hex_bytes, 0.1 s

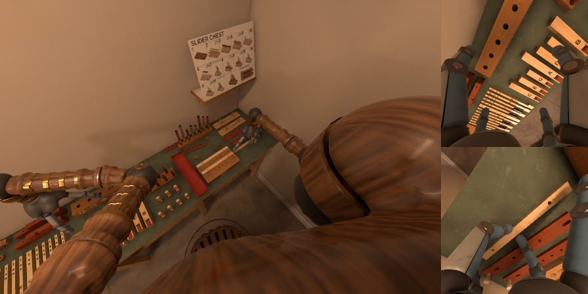R 215 931 674, 0 100 0, -62 0 79, 18, tips 0 -19 179, 146 0 158, 0 19 179, -146 0 157. L -703 736 151, 0 100 0, 91 0 42, 195, tips 0 110 179, 110 0 179, 0 -110 179, -110 0 179. Base. Head -25 56. Camera 1716, 0 83 55, 100 0 0

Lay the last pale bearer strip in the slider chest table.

8067FF80B800800800E79800800800800800800800800800800800800800800800800800800000800800800800800800800800800800800800800800800800800
